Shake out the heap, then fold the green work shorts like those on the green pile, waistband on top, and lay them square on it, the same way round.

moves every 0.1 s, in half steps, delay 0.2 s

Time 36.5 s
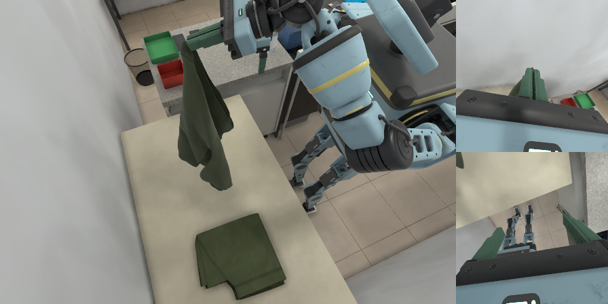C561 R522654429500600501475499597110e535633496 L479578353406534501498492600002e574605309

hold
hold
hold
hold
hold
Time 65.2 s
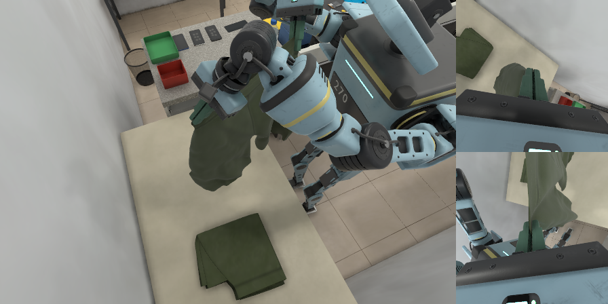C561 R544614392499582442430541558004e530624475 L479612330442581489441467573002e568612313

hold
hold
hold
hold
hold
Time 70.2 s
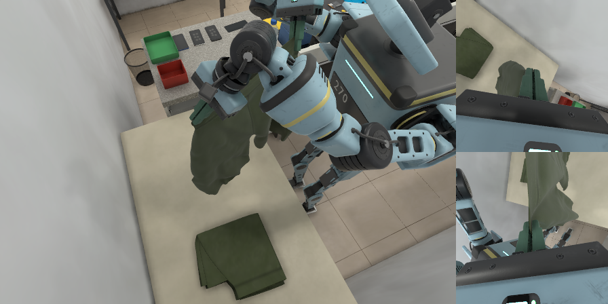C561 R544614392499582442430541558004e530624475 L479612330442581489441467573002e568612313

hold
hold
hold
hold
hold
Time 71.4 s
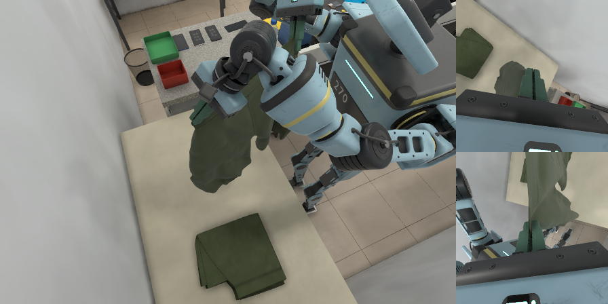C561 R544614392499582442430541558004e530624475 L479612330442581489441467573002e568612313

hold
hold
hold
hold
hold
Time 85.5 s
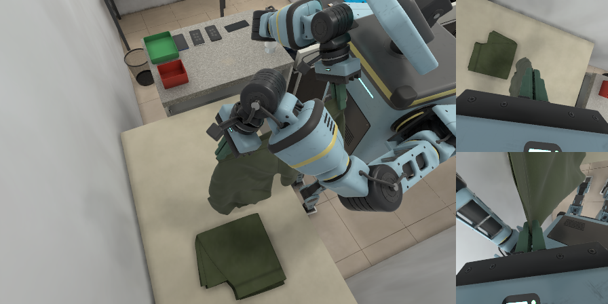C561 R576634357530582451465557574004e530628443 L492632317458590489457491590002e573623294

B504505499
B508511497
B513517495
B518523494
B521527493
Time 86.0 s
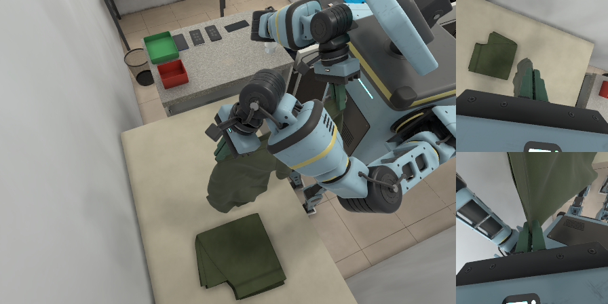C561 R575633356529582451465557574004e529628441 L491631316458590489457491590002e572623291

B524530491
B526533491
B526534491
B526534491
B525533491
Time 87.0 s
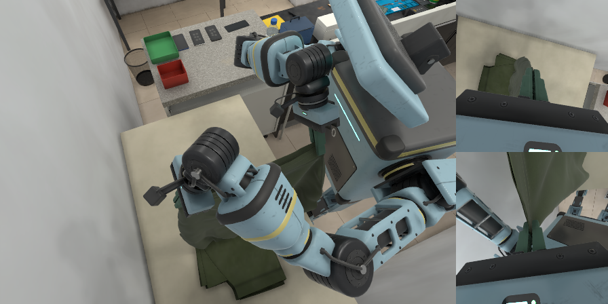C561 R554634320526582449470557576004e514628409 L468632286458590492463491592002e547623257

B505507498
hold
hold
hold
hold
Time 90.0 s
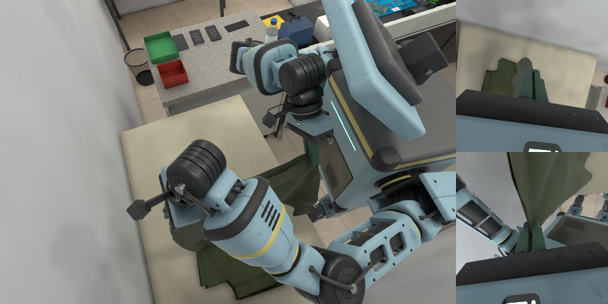C561 R551634314526582449470557577004e511628403 L464632281458590492464492593002e543623251

hold
hold
hold
hold
hold
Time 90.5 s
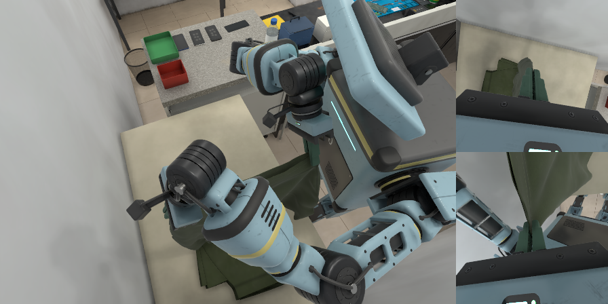C561 R551634314526582449470557577004e511628403 L464632281458590492464492593002e543623251

hold
hold
hold
hold
hold
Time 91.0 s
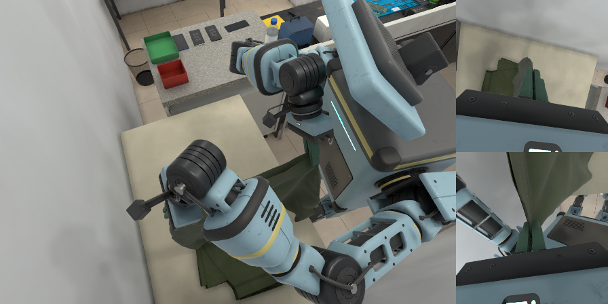C561 R551634314526582449470557577004e511628403 L464632281458590492464492593002e543623251

hold
hold
hold
hold
hold
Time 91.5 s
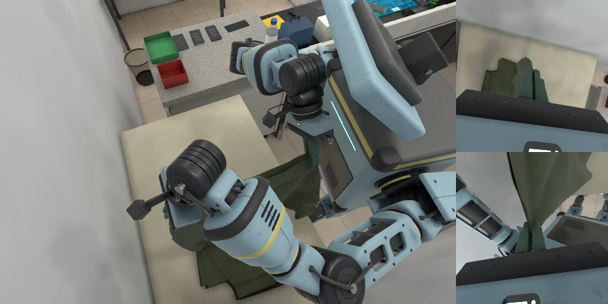C561 R551634314526582449470557577004e511628403 L464632281458590492464492593002e543623251

hold
hold
hold
hold
hold
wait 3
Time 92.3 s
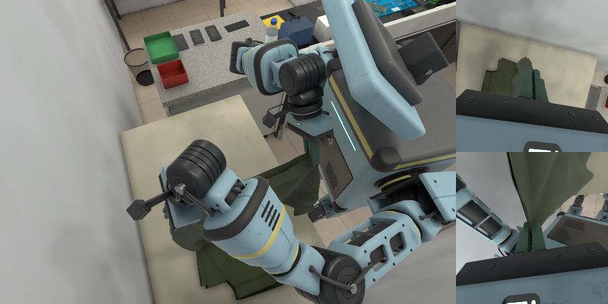C561 R551634314526582449470557577004e511628403 L464632281458590492464492593002e543623251

hold
hold
hold
hold
hold
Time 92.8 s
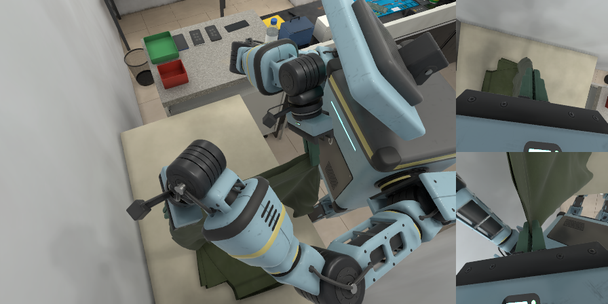C561 R551634314526582449470557577004e511628403 L464632281458590492464492593002e543623251

hold
hold
hold
hold
hold
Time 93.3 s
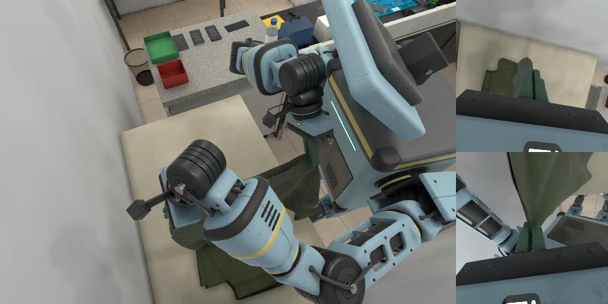C561 R551634314526582449470557577004e511628403 L464632281458590492464492593002e543623251

hold
hold
hold
hold
hold
hold
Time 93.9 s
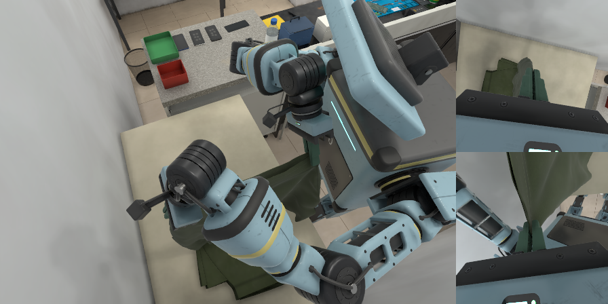C561 R551634314526582449470557577004e511628403 L464632281458590492464492593002e543623251

hold
hold
hold
hold
hold
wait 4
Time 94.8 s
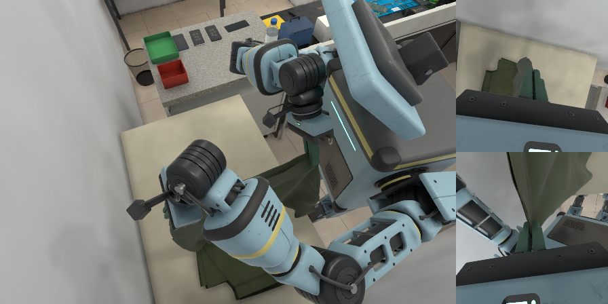C561 R551634314526582449470557577004e511628403 L464632281458590492464492593002e543623251

hold
hold
hold
hold
hold
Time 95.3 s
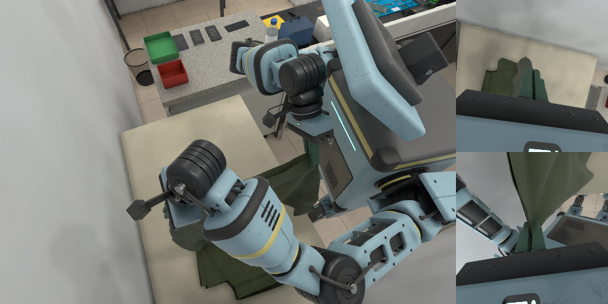C561 R551634314526582449470557577004e511628403 L464632281458590492464492593002e543623251

hold
hold
hold
hold
hold
hold
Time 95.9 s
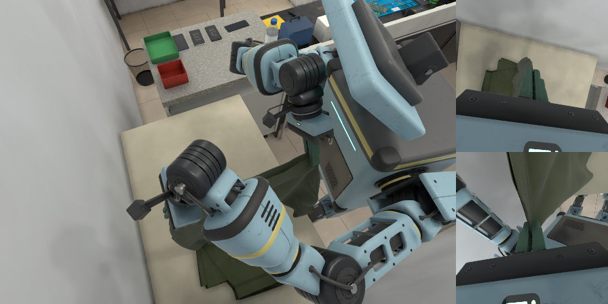C561 R551634314526582449470557577004e511628403 L464632281458590492464492593002e543623251

hold
hold
hold
hold
hold
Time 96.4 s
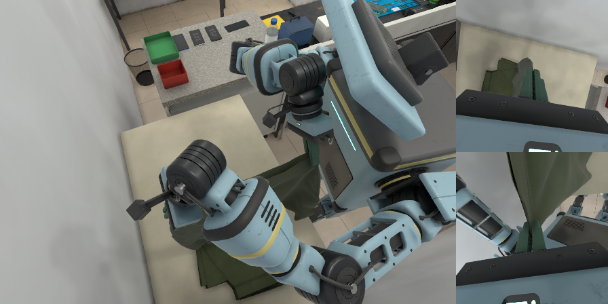C561 R551634314526582449470557577004e511628403 L464632281458590492464492593002e543623251

R500500502 L498500502
R496502512 L494504512
R493506522 L489508524
R489512534 L485512539
R486514543 L482516547500502500500
R484518545 L480520547
R486520543 L482522543
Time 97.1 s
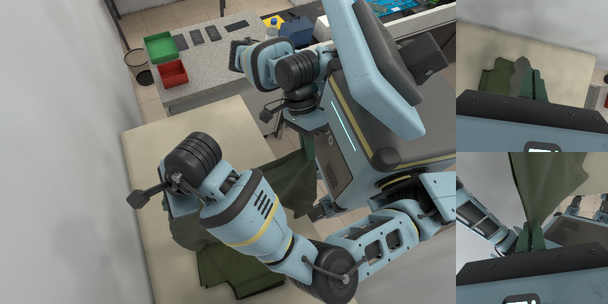C561 R549636320526582449470557577004e510630408 L462634287458590492464492593002e541623255

R486524541 L484524543498500500500
R486526541 L484528543
R484530543 L484530541496500500500
R484532541 L483532539
R485534537 L485534537498498500500
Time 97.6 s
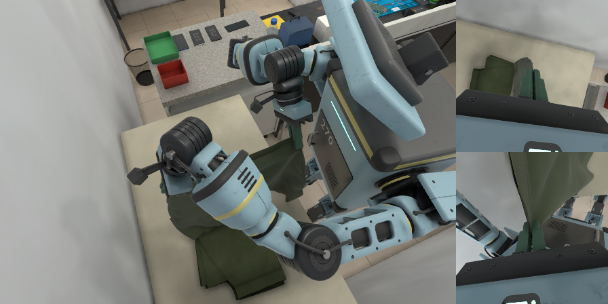C561 R544642332526582449470557576004e509637420 L457641299459591491464493593002e537625264

R487536535 L485536535498498500500
R487536533 L485536533496500498500
R487538533502500500500 L487538531496500496500
R487542531504502500500 L489542530498500496500
R489544528504500502500 L489544528498500496500
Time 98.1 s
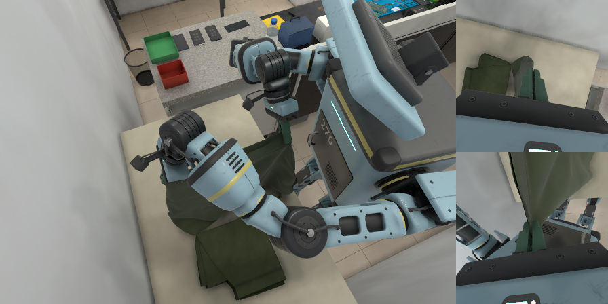C561 R541651341526582449470557576004e510647432 L453650308460591488464496593002e533629273

R491546524 L491546524
R491546522502500502500e513524534 L493546520498498498500
R491548520e513522532 L493548518498498498500
R493548518502500502500e513524528 L493546518498500498500
R495546514502500502500 L495546514500500498500
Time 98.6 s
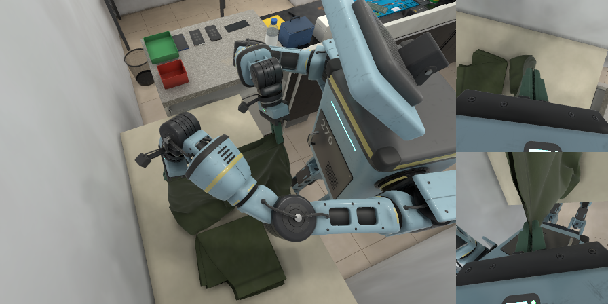C561 R537665349524584451470555578004e513655442 L450663316463592486463499593002e531634281

R496538510 L496536510
R496532506502502502500 L498532506
R498522504 L498522504500500498500
R500512504 L498510502
R500504502
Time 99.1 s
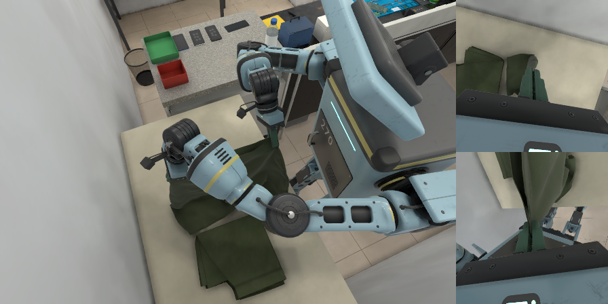C561 R536676352523585452469553579004e517661447 L449674319465592486463500593002e530640284

hold
L500500500
hold
hold
hold
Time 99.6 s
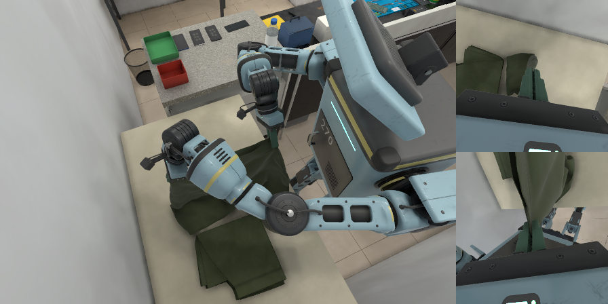C561 R536677352522585452469553579004e517662448 L449675319465593486462500593002e530640285

hold
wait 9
B500499500
B501496500
B502490500
B503484500
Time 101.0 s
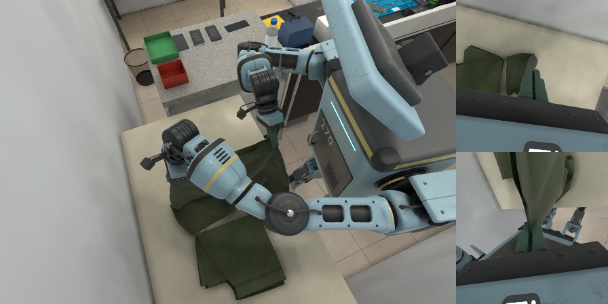C561 R536677352522585452469553579004e517662448 L449675320465593486463500593002e530640285

B504479499
B505475499
B506471499
B507468500
B507466500
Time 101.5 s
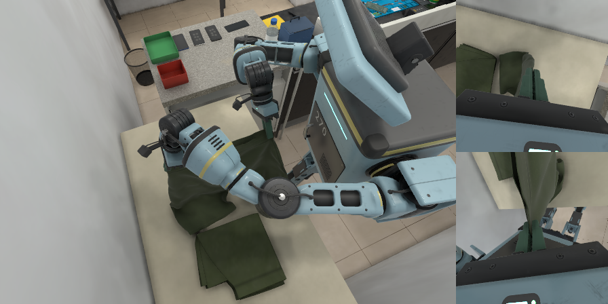C561 R532677362522585452470553579004e514662457 L445675330465593486463500593002e526640294

B507465499
B507465499
B507466499
B506468499
B506471499
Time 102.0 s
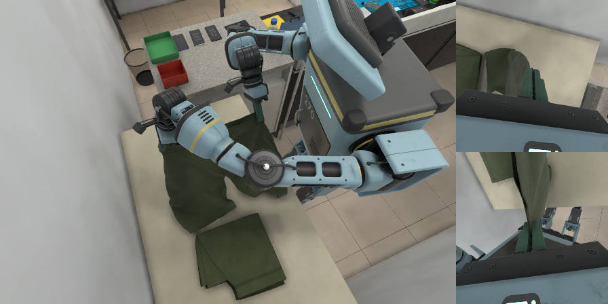C561 R526677379522585452470553579004e507662475 L439675347465593486463500593002e519640312

B505475500
B504479500
B503484500
B503489499
hold
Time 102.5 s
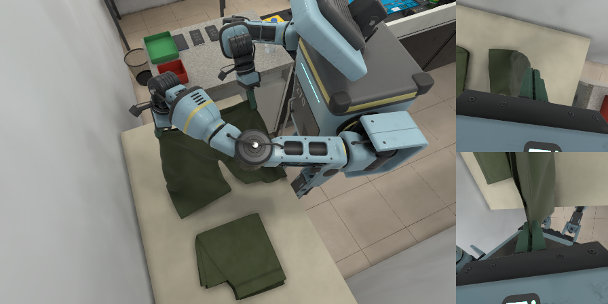C561 R520677395522585452470553579004e502662490 L433675363465593486463500593002e514640327

hold
hold
hold
hold
hold
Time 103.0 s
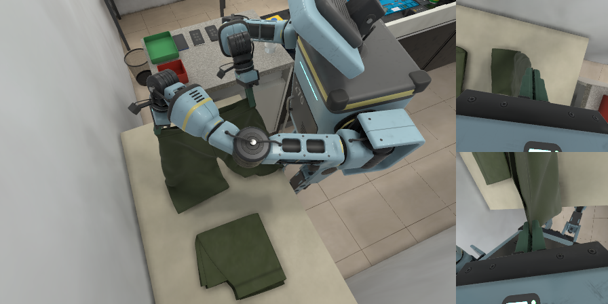C561 R519677396522585452470553579004e501662493 L432675364465593486463500593002e512640330

hold
hold
hold
hold
hold
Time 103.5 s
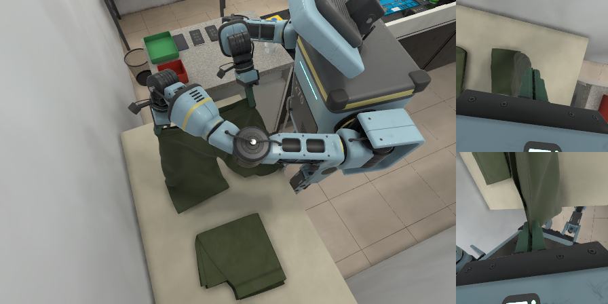C561 R519677396522585452470553579004e501662493 L432675365465593486463500593002e512640330

R500500500
hold
hold
hold
hold
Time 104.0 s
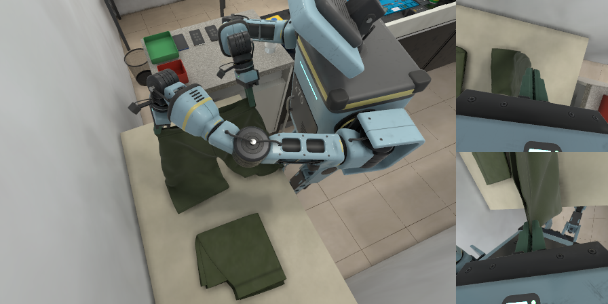C561 R519677396522585452470553579004e501662493 L432675365465593486463500593002e512640330

hold
hold
hold
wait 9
R500486500 L500482500502500502500
R502470500 L500466500502500504500
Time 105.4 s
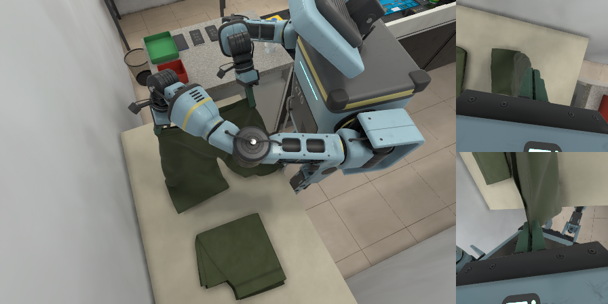C561 R519677396522585452470553579004e501662493 L432675365465593486463500593002e512640330

R502454500498498498500 L500450498504502506500
R502448500498498496500 L500442498506502506500
R502444500 L500438498506502506500
R502444500500500496500 L500438500506502506500
R502446500 L500438500506500506500
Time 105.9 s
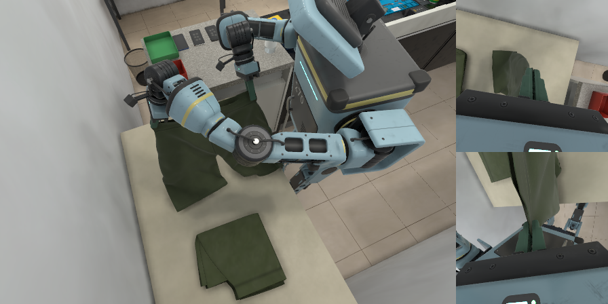C561 R519666396524584451470554579004e499658491 L432663365461592490464495593002e513636328

R504444500498498496500 L500438498506500506500
R504444500 L500438498504502506500
R502444502498498498500 L498438498504502508500
R502444500498498496500 L500440500506502508500
R502446500 L500440498506502506500
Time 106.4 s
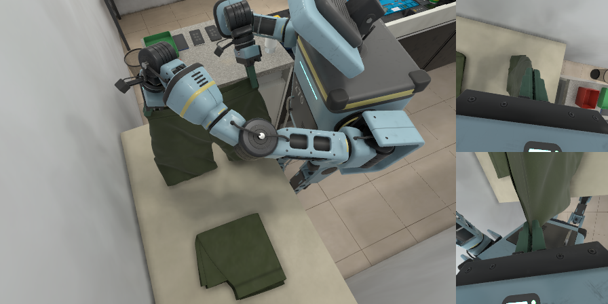C561 R519651396526583451471556578004e497649487 L432646364457590496466488593002e514628328

R502452500e498466492 L498444498504500506500
R504458500500498498500e500468494 L498452500504500506500
R502466502e500480492 L500462500504502506500
R502474500500500498500e500486494 L500472500
R502488498 L498486498
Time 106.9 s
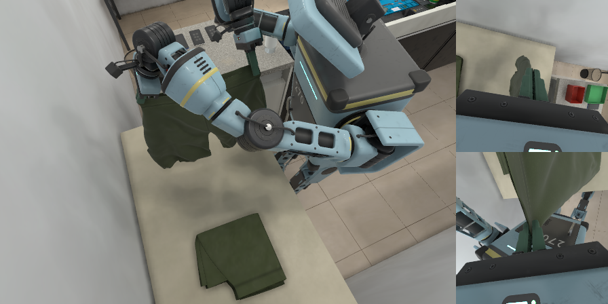C561 R520638396528582450471557577004e496641484 L432631364452588501468481593002e516620329

hold
hold
hold
hold
hold
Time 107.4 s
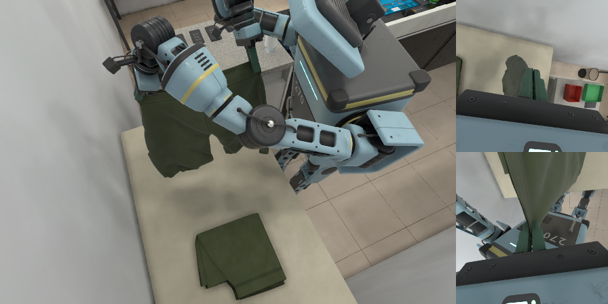C561 R520635396528582450472557577004e496638483 L432629364451587502469480593002e517618330

hold
hold
hold
hold
hold
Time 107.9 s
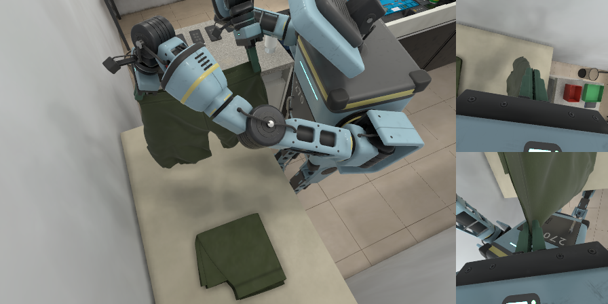C561 R520635396528582450472557577004e496638483 L432629364451587502469480593002e517618330

hold
hold
hold
hold
hold
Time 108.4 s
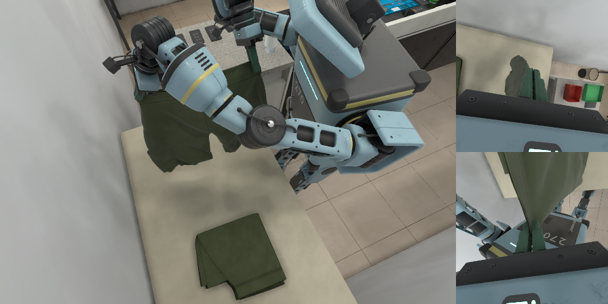C561 R520635396528582450472557577004e496638483 L432629364451587502469480593002e517618330

hold
hold
hold
hold
hold
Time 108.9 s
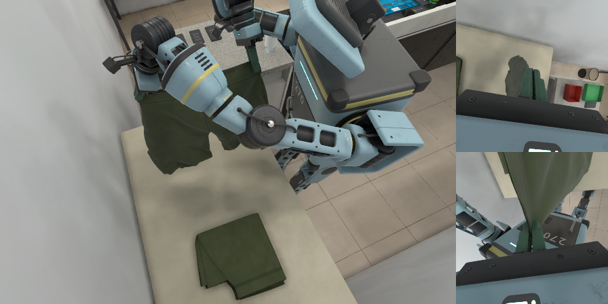C561 R520635396528582450472557577004e496638483 L432629364451587502469480593002e517618330

hold
hold
hold
hold
hold
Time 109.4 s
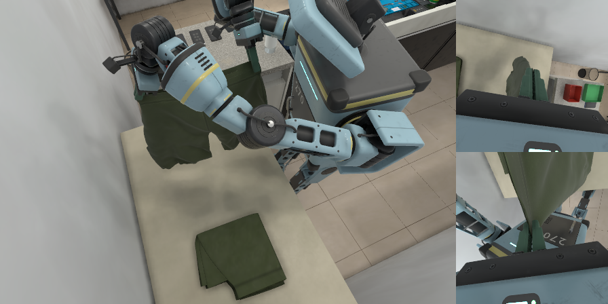C561 R520635396528582450472557577004e496638483 L432629364451587502469480593002e517618330

hold
hold
hold
hold
hold
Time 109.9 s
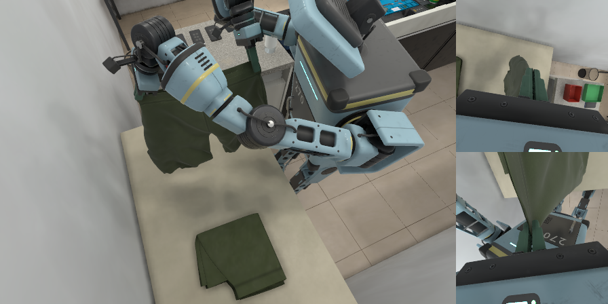C561 R520635396528582450472557577004e496638483 L432629364451587502469480593002e517618330

hold
hold
hold
hold
hold
